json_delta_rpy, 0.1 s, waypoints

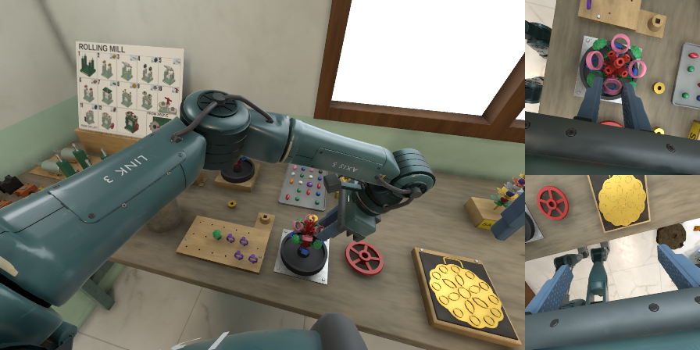R 377 -299 286, 0 0 -100, 0 -100 0, 110. L 438 -25 124, 1 45 -89, 100 0 1, 26. Base. Head 16 41. Camera 110 23 547, 72 20 -66, 27 -96 0

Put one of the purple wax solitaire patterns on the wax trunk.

{"right": {"position": {"x": -0.5, "y": -0.2, "z": -0.7}}, "left": {"position": {"x": 2.2, "y": -6.7, "z": 10.1}, "rotation": {"roll": -0.1, "pitch": 0.1, "yaw": 0.5}}, "base": {"forward": -0.4, "left": 0.0, "turn_left": 0.0}, "head": {"pan": -0.7, "tilt": 0.0}}
